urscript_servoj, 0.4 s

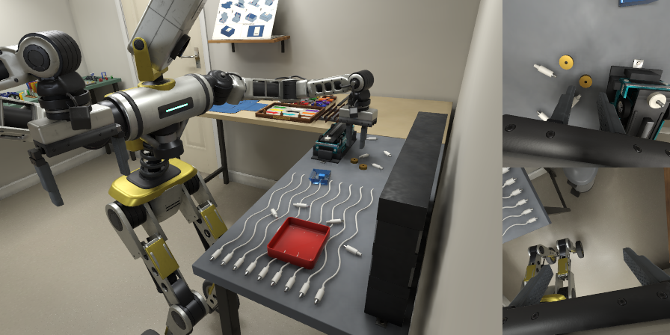R joints 3 114 24 119 -56 101 -143, 296 -338 258, 0 0 -100, 0 -100 0, 110. L joints 54 68 -40 86 -105 104 100, 440 462 71, 0 0 -100, -100 1 0, 35. Torso joints 342. Base. Camera 825 -531 510, -59 68 -45, 78 63 -7
servoj([0.0577, 1.9827, 0.4239, 2.0732, -0.9690, 1.7553, -2.5026]) # right
rq_move(0) # right
servoj([0.9370, 1.1817, -0.7015, 1.4935, -1.8255, 1.8146, 1.7416]) # left
rq_move(174) # left
set_torso([0.342])
set_base([0.000, 0.000, 0.0000])

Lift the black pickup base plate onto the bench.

servoj([0.0586, 1.9826, 0.4240, 2.0737, -0.9686, 1.7557, -2.5021]) # right
servoj([0.9060, 1.3760, -0.6315, 1.5920, -1.6914, 1.8504, 1.7837]) # left
rq_move(194) # left
